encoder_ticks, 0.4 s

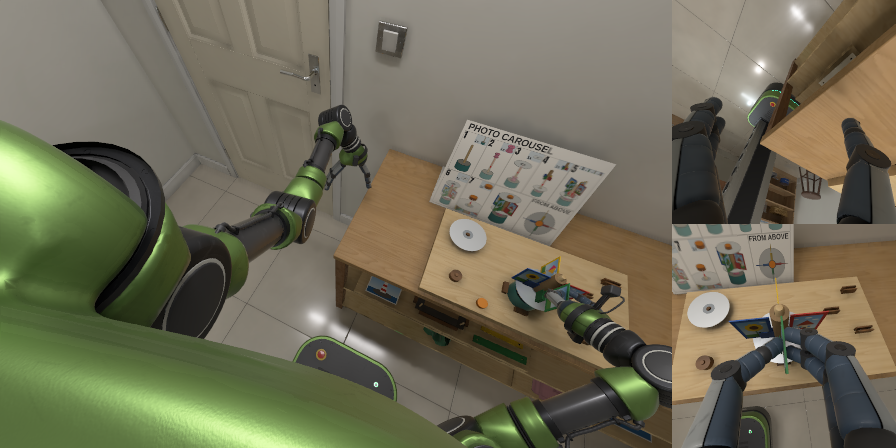R joints 41 -6 123 57 -103 54, 486 -381 211, 71 -8 -70, -5 -100 7, 0, tips 0 -8 144, 12 7 146, -12 7 146. L joints 9 35 58 34 -91 121, 638 251 98, -30 -2 -95, 53 -84 -15, 126, tips 0 75 145, 12 -74 147, -12 -74 147. Torso joints 662. Base. Camera 93 29 870, 44 22 -87, 44 -90 0
2517,1985,3453,2692,874,2666,0,0,-8,144,12,7,146,-12,7,146,2151,2451,2707,2437,1007,3425,126,0,75,145,12,-74,147,-12,-74,147,662,0,0,2048

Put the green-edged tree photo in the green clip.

2517,1988,3448,2693,870,2662,0,0,-2,142,12,2,143,-12,2,144,2151,2451,2707,2437,1007,3425,126,0,75,145,12,-74,147,-12,-74,147,662,0,0,2048
